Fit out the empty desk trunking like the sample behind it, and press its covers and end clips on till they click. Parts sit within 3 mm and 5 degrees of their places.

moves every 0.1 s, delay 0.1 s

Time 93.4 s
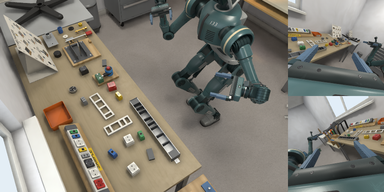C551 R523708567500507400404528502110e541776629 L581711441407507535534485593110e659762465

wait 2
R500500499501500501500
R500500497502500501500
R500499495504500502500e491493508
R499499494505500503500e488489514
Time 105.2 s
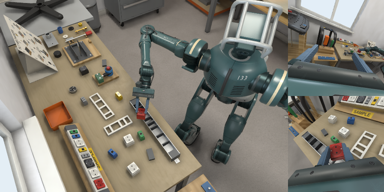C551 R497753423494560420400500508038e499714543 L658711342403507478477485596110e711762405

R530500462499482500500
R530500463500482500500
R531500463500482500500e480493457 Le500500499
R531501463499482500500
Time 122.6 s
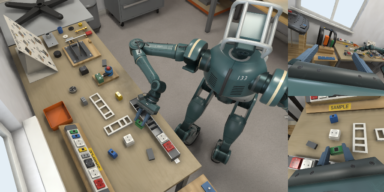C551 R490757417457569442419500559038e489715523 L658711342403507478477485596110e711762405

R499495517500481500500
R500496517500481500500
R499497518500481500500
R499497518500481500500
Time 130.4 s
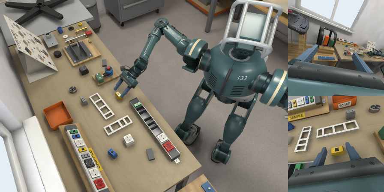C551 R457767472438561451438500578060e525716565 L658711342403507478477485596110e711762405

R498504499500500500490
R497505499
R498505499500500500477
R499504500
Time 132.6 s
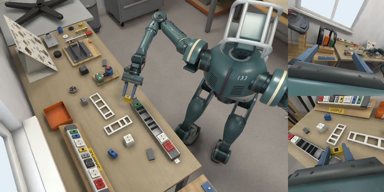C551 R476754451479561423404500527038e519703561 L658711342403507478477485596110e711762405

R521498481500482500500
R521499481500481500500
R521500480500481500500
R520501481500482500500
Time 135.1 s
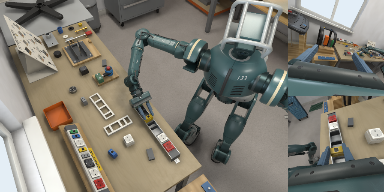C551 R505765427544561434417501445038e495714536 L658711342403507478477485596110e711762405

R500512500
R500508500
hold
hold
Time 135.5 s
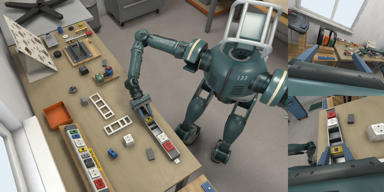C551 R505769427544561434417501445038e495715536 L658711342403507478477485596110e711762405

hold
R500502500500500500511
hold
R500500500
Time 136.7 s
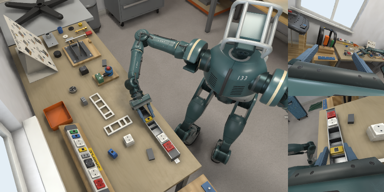C551 R505769427544561434417501445049e495715536 L658711342403507478477485596110e711762405

R500492499
R497486496500500500508
R490481491500501500500
R481481482499502499500
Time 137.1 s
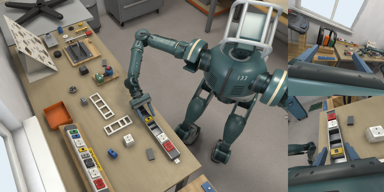C551 R503764426544561434416501445060e494715535 L658711342403507478477485596110e711762405

R473485473499502499500
R466490466499503500500
R462495463499504500500e485502463
R464501464498503500500e487501462
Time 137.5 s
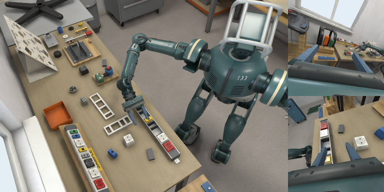C551 R491758413542560432414501448060e488716521 L658711342403507478477485596110e711762405

R468508468498503500500
R475514474499503500500
R484518482
R493517489
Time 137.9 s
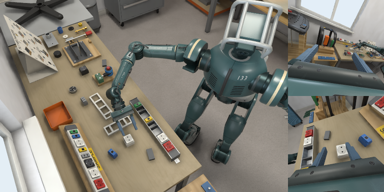C551 R479762400540558429413500451060e486719508 L658711342403507478477485596110e711762405

R498513495
R500508498
hold
hold
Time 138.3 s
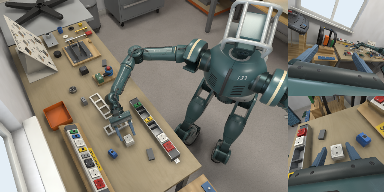C551 R478767398539558429412500452060e485720506 L658711342403507478477485596110e711762405

hold
R501503500
R502506499500500500490
R502507499500499500500
R500507499500499500472
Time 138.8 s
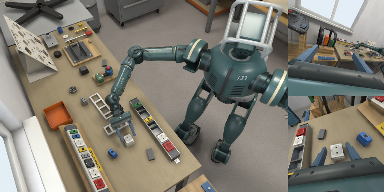C551 R479768397539558429412500452055e485721505 L658711342403507478477485596110e711762405

R500505499
R500502500
hold
hold
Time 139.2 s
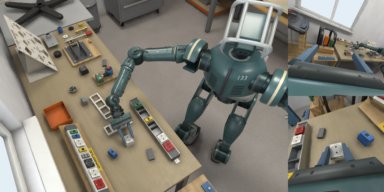C551 R479770397540558429413500451038e485722505 L658711342403507478477485596110e711762405

R500500500500500500493
R500499500500500500504
R501495502
R503489505
R506484512
R510482519500499500500
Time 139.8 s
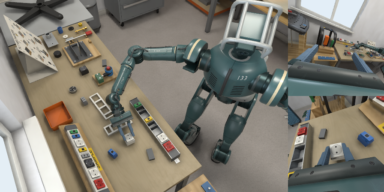C551 R480766400540558429413500451038e486720509 L658711342403507478477485596110e711762405

R515481527500498500500
R519480532500498500500
R521482537500497500500
R522485539
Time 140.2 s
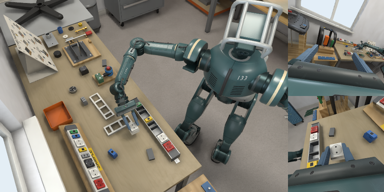C551 R487758414541559430414499449038e489716524 L658711342403507478477485596110e711762405

R522490540500498499500
R522496539500497499500
R519501534
R515504527500498500500
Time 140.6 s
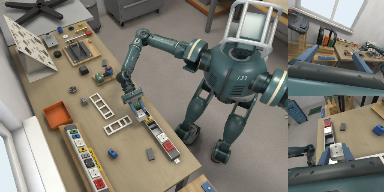C551 R496755431544558431416500446038e497713540 L658711342403507478477485596110e711762405

R510505519
R506505512
R503503505
R501501501
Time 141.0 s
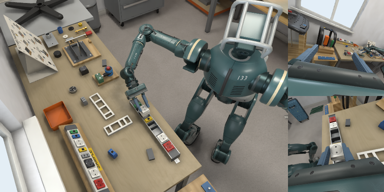C551 R499757437544558432416500445038e500712544 L658711342403507478477485596110e711762405

hold
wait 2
R500502500
R500505500
R500509500
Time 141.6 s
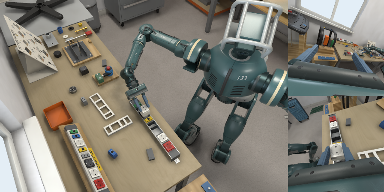C551 R499758437544558432416500445038e500712544 L658711342403507478477485596110e711762405

R500512500500499500500
R500513500
R500514500
R499515500
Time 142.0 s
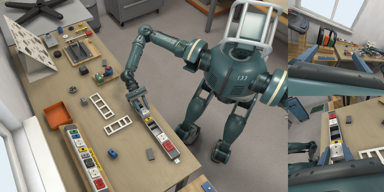C551 R499765437545558432417500445038e499712543 L658711342403507478477485596110e711762405

R500515500
R500512500
R500508500
R500504500
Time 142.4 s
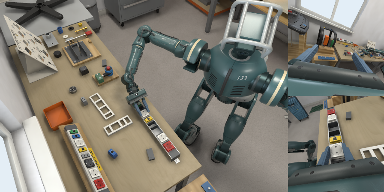C551 R499769436545558432417500445038e498713542 L658711342403507478477485596110e711762405

hold
hold
R500502500501500500511
hold
R500501500500500500500
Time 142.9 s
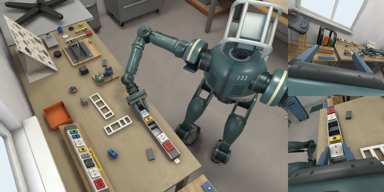C551 R499769437545558432417501445048e498713542 L658711342403507478477485596110e711762405

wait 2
R499500500
hold
R500499500
R500499500
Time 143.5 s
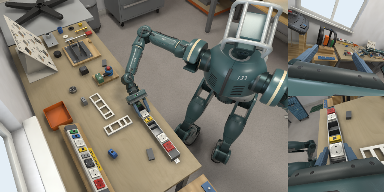C551 R499769437545558432417501445049e498713542 L658711342403507478477485596110e711762405

R500499500
R500496500500500500504
R500492500
R497488501500502500510
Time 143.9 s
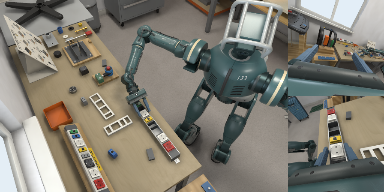C551 R499767437545558432417501445053e499713542 L658711342403507478477485596110e711762405

R492483502500504500500e505500508
R484482504499508500500e507500510
R475483506499512500500e508499511
R468486509500515500500e509498511
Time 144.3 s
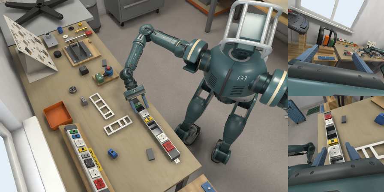C551 R492760438537558427411500455060e502712546 L658711342403507478477485596110e711762405

R465489510500517500500
R463491510499518500500
R462492511499518500500
R462493511500518500500
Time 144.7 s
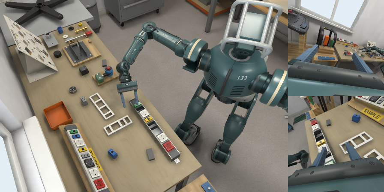C551 R476756442517557420402500480060e506711551 L658711342403507478477485596110e711762405

R462494512500518500500
R463495511499518500500
R462496512499518500500
R463497512499518500500
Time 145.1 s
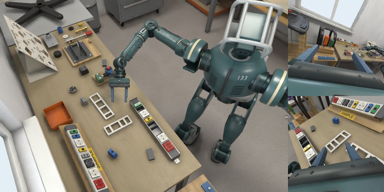C551 R459753447495556418400501507060e507709552 L658711342403507478477485596110e711762405

R463499513500518500500e500499500
R463500513500518500500e499500499
R462501512500518501500
R463502513500518501500
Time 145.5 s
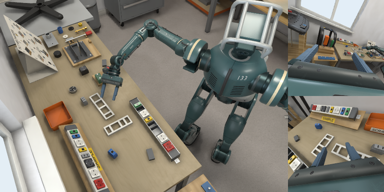C551 R440754452469556423407500537060e507709551 L658711342403507478477485596110e711762405

R463504513499518500500
R463505513499518500500
R463506513500518501500
R463506514500518501500
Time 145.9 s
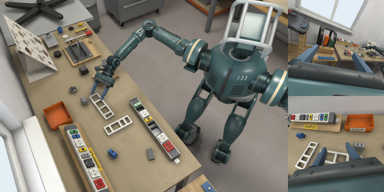C551 R426756457452556432418500558060e504707548 L658711342403507478477485596110e711762405

R464507514499519500500
R466510514499518500500
R470512511500515500500
R476514508500511500500
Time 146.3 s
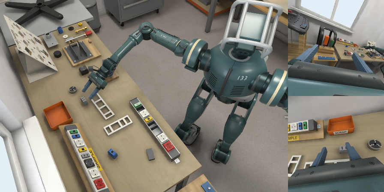C551 R411760462436555446436500577060e499710543 L658711342403507478477485596110e711762405

R484516504500507500500
R491516501
R495512500
R498507500
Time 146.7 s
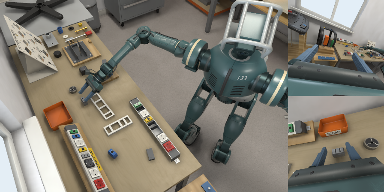C551 R406766463433555450441500580060e497712539 L658711342403507478477485596110e711762405

hold
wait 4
R500499500
hold
hold
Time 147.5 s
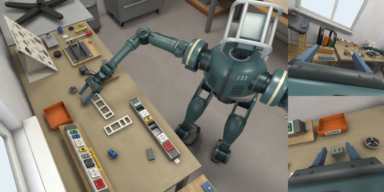C551 R406767463433555450441500580060e497713539 L658711342403507478477485596110e711762405

hold
R498503500
R497507499500500501490
R498509498
R499508499500500500477
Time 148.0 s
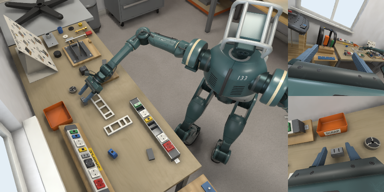C551 R406769463433555450441500580050e496714538 L658711342403507478477485596110e711762405

R500505500
R500503500
hold
hold
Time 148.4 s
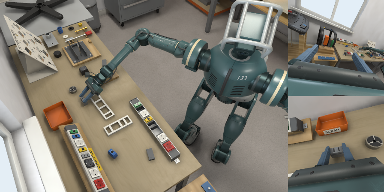C551 R405770462432554450441500580038e496714537 L658711342403507478477485596110e711762405

R500501500500500500493
R501499500500500500504
R503494498500499500500
R507488496500497500500
R516483492500493500500
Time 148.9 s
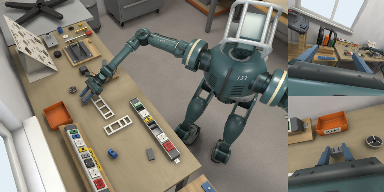C551 R406769462433554449440500580038e496713539 L658711342403507478477485596110e711762405

R524480488500489500500
R532482483500486500500
R539485480500483500500e510494514
R543489479500482500500
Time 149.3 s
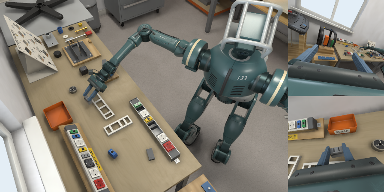C551 R420760455445555437424500565038e500709544 L658711342403507478477485596110e711762405

R544491479500481500500
R544493479501481500500
R544492479500481500500
R544493479500481500500
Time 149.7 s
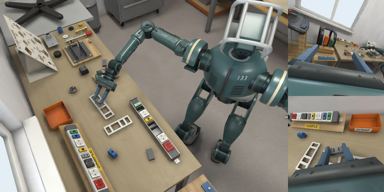C551 R440756447465555424409500542038e503708548 L658711342403507478477485596110e711762405

R544494479500481500500
R544496479500481499500
R544496480500481500500
R545497481500481500500
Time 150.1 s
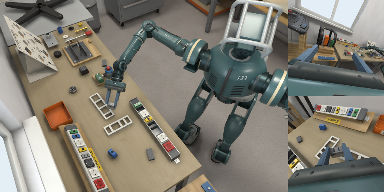C551 R457754440485555418402500518038e504709549 L658711342403507478477485596110e711762405

R544498481500481500500
R543499481500482500500
R544499481500482500500
R545499482500481500500
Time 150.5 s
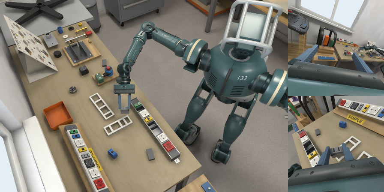C551 R477753432508555417400500490038e502710546 L658711342403507478477485596110e711762405

R544501482500481500500
R544504482500482499500
R542506483500482499500
R538507485500484500500
